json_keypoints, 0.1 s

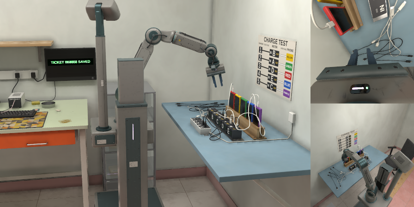R 37 -567 185, 8 -28 -96, 30 92 -25, 27. Base. Camera -2159 248 670, 95 -18 -25, -19 -98 0
{"arm": {"points": [27.2, -533.1, 299.6, 30.3, -588.6, 190.7, 44.3, -545.6, 179.1]}, "base": [0.0, 0.0, 0.000]}

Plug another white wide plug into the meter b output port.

{"arm": {"points": [17.1, -513.4, 263.6, 43.9, -573.6, 160.6, 61.9, -531.5, 151.3]}, "base": [-0.2, 0.0, 0.000]}
